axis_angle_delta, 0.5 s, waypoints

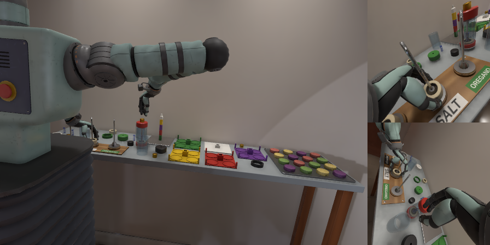R 369 -256 1046, 0 0 -100, 77 64 0, 16, tips 13 25 104, 20 54 105, 5 54 105. L 377 3 885, -7 -37 -93, -99 17 1, 42, tips 12 -11 104, 20 -66 105, 5 -66 105. Base. Camera -522 -515 1244, 97 9 -24, 11 -99 8

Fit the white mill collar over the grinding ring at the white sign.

right position: 0.0 0.1 0.0; rotation: 0.90 0.42 -0.13 0.9; gripper: 1.6; thumb: 0.0 0.1 0.0; index: 0.0 -0.1 0.0; middle: 0.0 0.1 0.0
left position: 0.0 0.0 0.0; gripper: 5.5; thumb: 0.0 0.6 0.0; index: 0.0 -0.7 0.0; middle: 0.0 -0.7 0.0
base: 0.0 0.0 0.0
